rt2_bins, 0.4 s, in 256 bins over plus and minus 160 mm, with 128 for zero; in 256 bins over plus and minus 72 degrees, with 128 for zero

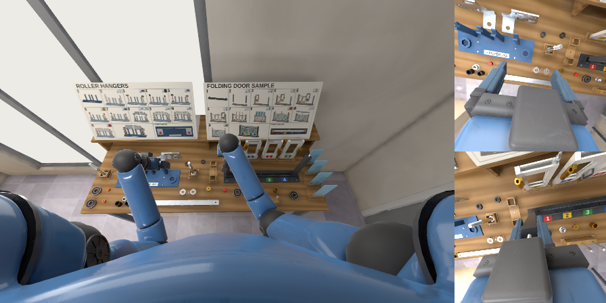R 523 -3 247, 34 1 -94, 1 -100 0, 28. L 437 320 294, 39 0 -92, 0 -100 0, 94. Base. Head 0 58. Camera 98 -1 957, 53 0 -85, 0 -100 0

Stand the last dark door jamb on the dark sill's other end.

0 125 124 120 128 128 128 255 128 128 128 128 128 128 0 128 128 128 128 128
